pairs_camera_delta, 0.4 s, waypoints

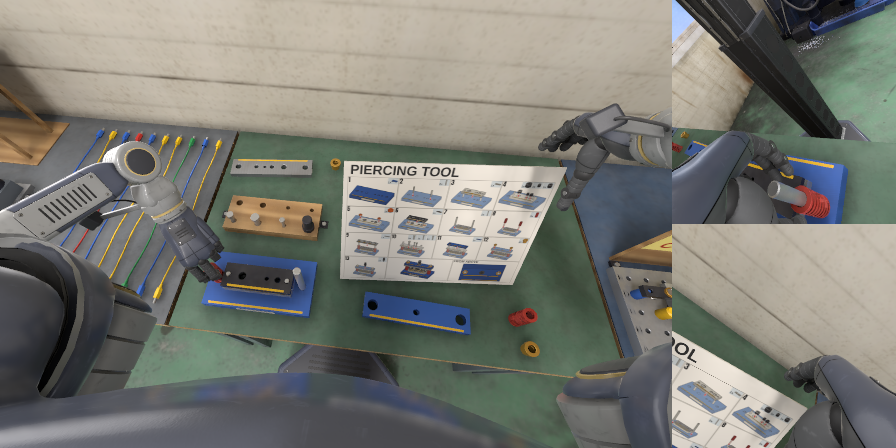R 353 -83 460, 0 47 88, 14 -87 47, 96, tips 15 -12 123, 21 106 124, 4 106 125, -13 107 122, -28 104 102. L -277 85 610, 0 45 89, -60 -71 36, 41, tips 15 -18 125, 24 -74 125, 6 -74 126, -10 -42 57, -22 -41 53. Base. Head 8 62. Camera 693, 0 -47 -88

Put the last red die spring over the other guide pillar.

R: position x=+1 y=+0 z=+0 rotation rx=+0.1 ry=+0.0 rz=+0.0 thumb thumb_x=+0 thumb_y=+0 thumb_z=+0 | L: position x=+29 y=-27 z=-62 rotation rx=-0.1 ry=+0.0 rz=+0.0 grip=+15 thumb thumb_x=+0 thumb_y=+7 thumb_z=+0 index index_x=+0 index_y=-8 index_z=+0 middle middle_x=+0 middle_y=-8 middle_z=+0 ring ring_x=+0 ring_y=+2 ring_z=+8 little little_x=+1 little_y=+2 little_z=+6 | base forward=+0 left=+0 turn_left=+0.0 | head pan=-0.2 tilt=-0.5
